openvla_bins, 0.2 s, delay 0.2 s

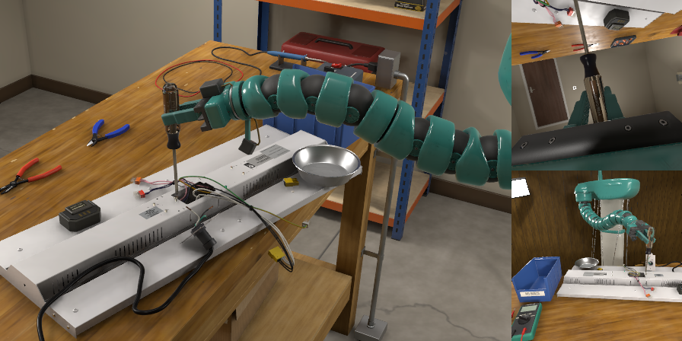R -153 -103 1346, -91 15 38, -28 47 -84, 25. Camera 808, 3 -87 -49

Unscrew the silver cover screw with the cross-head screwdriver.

133 130 125 128 155 153 1
